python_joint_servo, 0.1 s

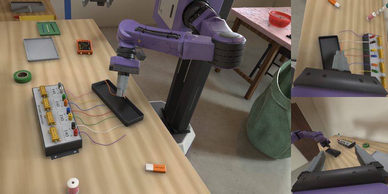R joints 133 62 35 132 70 -26 44, 445 -47 225, 32 94 -7, 93 -33 -15, 94. L joints -51 105 -137 132 19 123 107, 414 399 82, 17 57 -81, 97 4 23, 1. Torso joints 649. Camera 605 1040 630, -32 -71 -63, -95 28 16
right.servo_j([2.330, 1.077, 0.611, 2.301, 1.223, -0.456, 0.763])
right.gripper.move(0.094)
left.servo_j([-0.898, 1.825, -2.393, 2.299, 0.331, 2.139, 1.875])
left.gripper.move(0.001)
torso.move(0.649)

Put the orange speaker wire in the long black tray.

right.servo_j([2.329, 1.078, 0.611, 2.301, 1.223, -0.457, 0.763])
left.servo_j([-0.972, 1.802, -2.410, 2.297, 0.289, 2.111, 1.972])
left.gripper.move(0.003)
